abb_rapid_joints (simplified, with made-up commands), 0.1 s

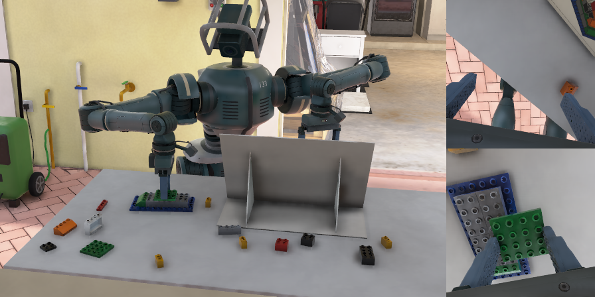R joints 74 79 -69 116 -90 97 -32, 378 -369 71, 0 -1 -100, 93 -36 0, 57. L joints 117 41 -104 115 -70 85 -109, 389 138 140, -1 -1 -100, 0 -100 1, 110. Torso joints 224. Base. Camera 1867 -756 737, -88 34 -33, 36 93 1
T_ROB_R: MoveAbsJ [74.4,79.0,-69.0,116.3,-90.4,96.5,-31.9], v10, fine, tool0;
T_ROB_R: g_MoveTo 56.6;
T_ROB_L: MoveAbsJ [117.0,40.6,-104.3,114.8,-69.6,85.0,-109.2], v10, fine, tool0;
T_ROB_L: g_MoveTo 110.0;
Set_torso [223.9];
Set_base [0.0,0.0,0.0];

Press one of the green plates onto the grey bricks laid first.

T_ROB_R: MoveAbsJ [73.3,78.6,-69.0,123.7,-89.9,95.9,-23.2], v300, fine, tool0;
T_ROB_R: g_MoveTo 47.0;
Set_base [-0.2,0.0,0.0];
